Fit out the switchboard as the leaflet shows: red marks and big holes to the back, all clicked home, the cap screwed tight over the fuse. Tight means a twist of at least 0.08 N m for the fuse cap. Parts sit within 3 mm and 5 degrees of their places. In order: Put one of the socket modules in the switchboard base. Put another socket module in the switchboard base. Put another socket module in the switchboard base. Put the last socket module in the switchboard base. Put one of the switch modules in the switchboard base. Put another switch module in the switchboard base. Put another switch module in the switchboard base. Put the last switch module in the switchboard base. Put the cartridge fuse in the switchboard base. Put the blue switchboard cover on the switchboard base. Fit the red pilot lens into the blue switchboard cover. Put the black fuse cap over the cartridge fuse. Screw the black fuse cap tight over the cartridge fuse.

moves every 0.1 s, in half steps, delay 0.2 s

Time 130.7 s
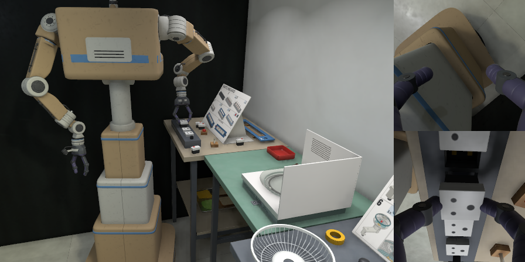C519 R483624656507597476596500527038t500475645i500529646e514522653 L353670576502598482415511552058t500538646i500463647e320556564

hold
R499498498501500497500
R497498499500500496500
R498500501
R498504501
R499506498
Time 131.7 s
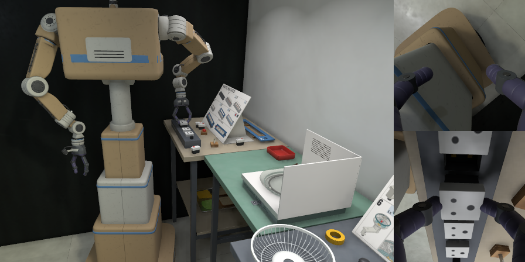C519 R483626656509597476596498527038t500475645i500529646e512523653 L353670576502598482415511552058t500538646i500463647e320556564

R500502500
R500508500
R500512500
R500516500
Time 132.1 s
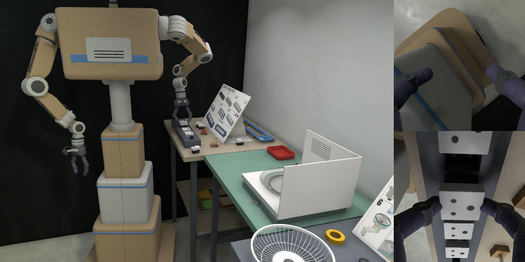C519 R483626656509597476596498527038t500475645i500529646e512523653 L352670576502598482415511552058t500538646i500463647e320556564

R499512498
R499510498
R499510498
R499512498
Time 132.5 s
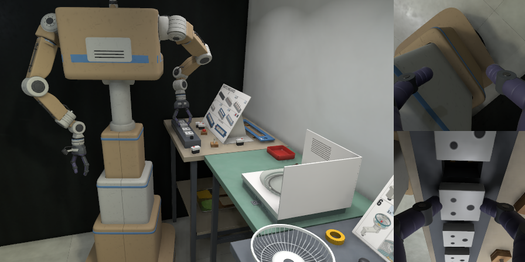C519 R483629656509597476596498527038t500474645i500529646e511525653 L353670576502598482415511552058t500538646i500463647e320556564

R500514500
R500520500t500537481i500447468
R500520500502500499500
R500518500
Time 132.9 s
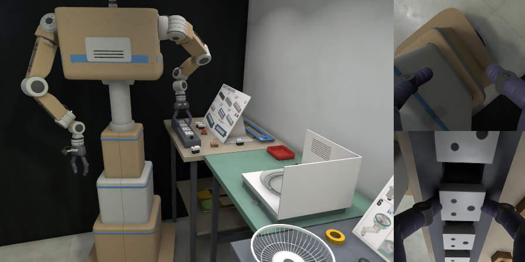C519 R483630656508597476596498527038t500475645i500529646e510526653 L352670575502598482415511552058t500538646i500463647e320556564

R502510499
R503500501
R503494501
R500492500
